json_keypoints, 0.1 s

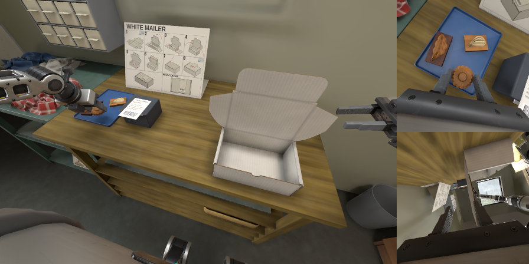R 531 -277 169, -4 97 -26, -100 -4 0, 50. L 456 555 62, 47 14 -87, 28 -96 0, 50. Base. Head 17 48. Camera 115 23 455, 64 19 -74, 29 -96 0
{"right": {"points": [535.6, -392.6, 200.0, 565.8, -275.4, 169.1, 496.3, -278.1, 169.2]}, "left": {"points": [399.2, 538.7, 165.9, 465.9, 521.2, 61.7, 446.3, 588.6, 61.5]}, "base": [0.0, 0.0, 0.000], "head": [0.295, 0.838]}

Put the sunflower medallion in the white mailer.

{"right": {"points": [535.7, -392.7, 199.8, 565.9, -275.4, 168.9, 496.4, -278.1, 168.9]}, "left": {"points": [397.0, 521.9, 214.9, 462.3, 508.5, 110.7, 445.8, 566.7, 110.5]}}
